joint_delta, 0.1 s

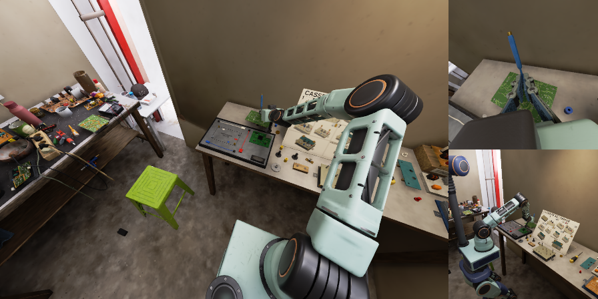R joints 11 60 31 93 -8 -19 -27, 756 218 865, 74 41 -54, 48 -88 0, 3. Torso joints 335. Base. Camera -12 162 1463, 56 22 -80, 37 -93 0

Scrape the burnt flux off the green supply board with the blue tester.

R518486503543494485502497
